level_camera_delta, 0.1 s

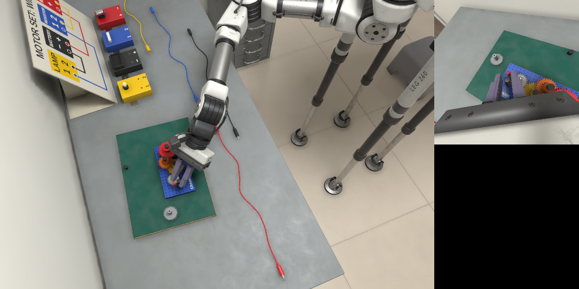R -122 887 332, -41 71 -57, -81 0 59, 20. Base. Camera 1756, -2 89 45, 100 2 0

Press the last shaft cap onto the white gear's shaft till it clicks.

R494485503500503500500 B500500500
